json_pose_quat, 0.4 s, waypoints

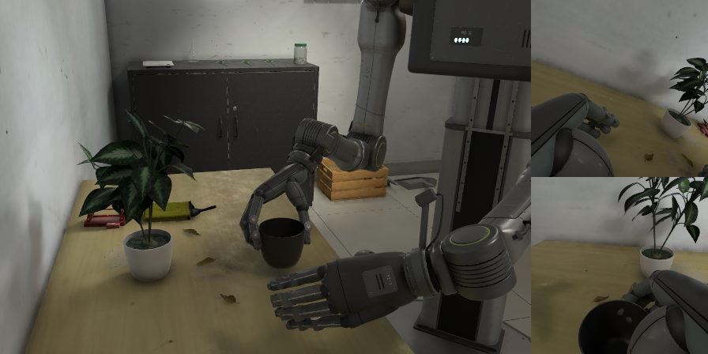R 567 -276 802, 41 40 -82, 69 -72 0, 79, tips 18 5 148, 25 102 149, 4 101 149, -15 96 144, -33 98 130. L 729 -122 842, -43 -73 -53, -86 51 0, 114, tips 18 13 147, 25 -124 148, 5 -124 149, -15 -125 145, -33 -123 122. Camera 1338 160 1246, -80 -49 -33, -53 85 1
{"right": {"position": [0.567, -0.276, 0.802], "rotation": [0.113, -0.885, -0.356, -0.279], "gripper": 0.079, "thumb": [0.018, 0.005, 0.148], "index": [0.025, 0.102, 0.149], "middle": [0.004, 0.101, 0.149], "ring": [-0.015, 0.096, 0.144], "little": [-0.033, 0.098, 0.130]}, "left": {"position": [0.729, -0.122, 0.842], "rotation": [0.421, 0.433, -0.759, 0.242], "gripper": 0.114, "thumb": [0.018, 0.013, 0.147], "index": [0.025, -0.124, 0.148], "middle": [0.005, -0.124, 0.149], "ring": [-0.015, -0.125, 0.145], "little": [-0.033, -0.123, 0.122]}}

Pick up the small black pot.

{"right": {"position": [0.628, -0.198, 0.804], "rotation": [0.155, -0.819, -0.489, -0.257], "gripper": 0.065, "thumb": [0.018, 0.015, 0.148], "index": [0.025, 0.095, 0.149], "middle": [0.005, 0.097, 0.149]}, "left": {"position": [0.729, -0.121, 0.842]}}
